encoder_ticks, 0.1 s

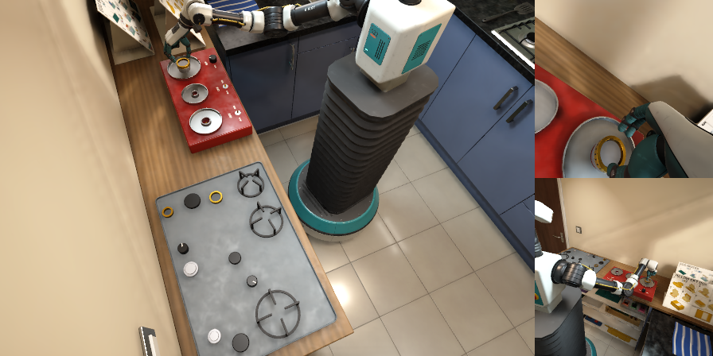R joints 38 45 67 39 -73 -4, 541 -589 1047, 0 0 -100, 97 -22 -1, 47, tips 15 16 124, 24 78 125, 6 78 125, -10 40 66, -21 39 59. Torso joints 442. Base. Camera 829 537 1975, -26 -41 -87, -84 54 0
2478,2557,2810,2491,1214,2003,47,15,16,124,24,78,125,6,78,125,-10,40,66,-21,39,59,442,0,0,2048

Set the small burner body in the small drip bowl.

2478,2557,2810,2491,1214,2002,46,15,16,124,24,78,125,6,77,125,-10,40,65,-21,39,60,442,0,0,2049
